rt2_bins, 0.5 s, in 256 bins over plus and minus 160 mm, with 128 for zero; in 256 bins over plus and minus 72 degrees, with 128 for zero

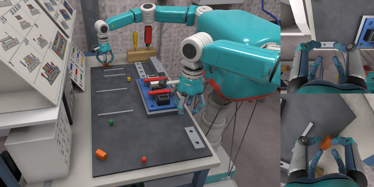R 602 -367 46, 0 0 -100, -8 -100 0, 39, tips 0 -27 122, 20 0 119, 0 25 122, -26 0 122. L 369 310 200, 0 -1 -100, 71 -71 0, 45, tips 0 29 123, 29 0 123, 0 -29 123, -29 0 123. Base. Camera 625 780 636, -17 -79 -60, -98 21 1

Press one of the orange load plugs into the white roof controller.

0 128 128 125 128 128 128 158 128 128 128 136 128 129 128 128 128 128 128 128 128 128 128 128 128 128 165 128 128 128 128 128 128 128 128 128 128 128 128 128 128 128
